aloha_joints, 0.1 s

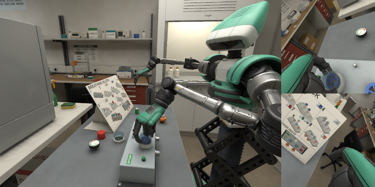R joints 100 74 -88 105 -107 65 -146, 544 -337 193, 0 0 -100, 100 0 0, 96, tips 15 -12 123, 21 106 124, 4 106 125, -13 107 122, -28 104 102. L joints 55 70 -50 125 43 -95 85, 465 315 120, 0 -1 -100, -76 -65 0, 41, tips 15 -17 124, 24 -74 126, 6 -74 125, -10 -43 56, -22 -42 51. Torso joints 270. Base. Camera 433 799 438, 10 -95 -28, -99 -11 1
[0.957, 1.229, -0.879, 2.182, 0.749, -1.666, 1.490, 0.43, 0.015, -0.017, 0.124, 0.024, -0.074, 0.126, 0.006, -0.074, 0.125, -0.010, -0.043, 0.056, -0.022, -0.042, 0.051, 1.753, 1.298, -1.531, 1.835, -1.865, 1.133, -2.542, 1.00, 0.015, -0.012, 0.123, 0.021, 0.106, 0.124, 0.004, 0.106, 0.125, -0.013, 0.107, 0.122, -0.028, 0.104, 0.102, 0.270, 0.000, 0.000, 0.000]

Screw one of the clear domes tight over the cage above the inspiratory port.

[0.949, 1.230, -0.883, 2.181, 0.741, -1.656, 1.494, 0.28, 0.016, -0.039, 0.120, 0.023, -0.062, 0.124, 0.006, -0.064, 0.122, -0.010, -0.043, 0.056, -0.021, -0.041, 0.052, 1.753, 1.297, -1.531, 1.834, -1.866, 1.134, -2.541, 1.00, 0.015, -0.012, 0.123, 0.021, 0.106, 0.124, 0.004, 0.106, 0.125, -0.013, 0.107, 0.122, -0.028, 0.104, 0.102, 0.270, 0.000, 0.000, 0.000]
